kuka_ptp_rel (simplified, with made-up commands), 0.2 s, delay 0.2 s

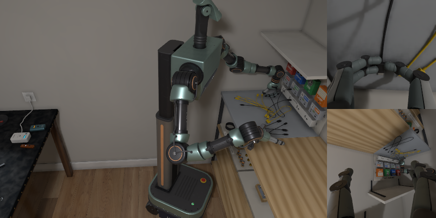R joints 11 40 121 85 -80 -127, 476 -177 286, 30 76 -58, -93 36 0, 126, tips 0 -75 146, 12 74 147, -12 74 147. L joints 21 44 53 35 -83 6, 444 632 -1, -5 10 -99, -86 -51 -1, 7, tips 0 14 129, 12 -8 129, -12 -14 130. Torso joints 799. Base. Camera 431 -1172 1096, -36 71 -60, 90 45 0

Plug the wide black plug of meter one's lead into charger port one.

R: PTP_REL {A1 -0.04, A2 0.05, A3 0.03, A4 0.03, A5 0.06, A6 0.00}
L: PTP_REL {A1 -1.22, A2 2.75, A3 6.99, A4 2.72, A5 -5.15, A6 2.53}
L: GRIP(0.0)
L: SET_middle({middle_x 0.0, middle_y 1.1, middle_z -0.5})
